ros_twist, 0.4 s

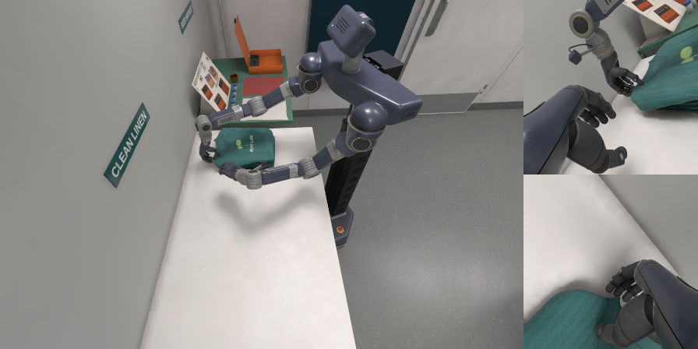R 616 -249 54, -49 8 -87, 86 -15 -50, 47, tips 15 17 124, 21 78 125, 4 79 126, -13 78 122, -28 80 109. L 563 -34 130, 18 -38 -91, -39 82 -42, 44, tips 15 -18 124, 21 -76 125, 4 -76 125, -13 -77 122, -28 -79 109. Base. Camera 626 716 1030, -17 -60 -78, -94 34 -5

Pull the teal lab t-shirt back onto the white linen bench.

right_twist: {linear: {x: -0.005, y: 0.003, z: 0.000}, angular: {x: 0.00, y: 0.00, z: 0.00}}
right_gripper: {position: 0.045}
right_thumb: {thumb_x: 0.000, thumb_y: 0.000, thumb_z: 0.000}
right_index: {index_x: 0.000, index_y: 0.000, index_z: 0.000}
right_middle: {middle_x: 0.000, middle_y: -0.006, middle_z: -0.002}
right_ring: {ring_x: 0.000, ring_y: 0.000, ring_z: 0.000}
right_little: {little_x: 0.000, little_y: 0.000, little_z: 0.000}
left_twist: {linear: {x: 0.000, y: 0.000, z: 0.000}, angular: {x: 0.00, y: 0.00, z: 0.00}}
left_gripper: {position: 0.043}
left_thumb: {thumb_x: 0.000, thumb_y: 0.000, thumb_z: 0.000}
left_index: {index_x: 0.000, index_y: 0.000, index_z: 0.000}
left_middle: {middle_x: 0.000, middle_y: 0.000, middle_z: 0.000}
left_ring: {ring_x: 0.000, ring_y: 0.000, ring_z: 0.000}
left_little: {little_x: 0.000, little_y: 0.000, little_z: 0.000}
cmd_vel: {linear: {x: 0.000, y: 0.000}, angular: {z: 0.000}}
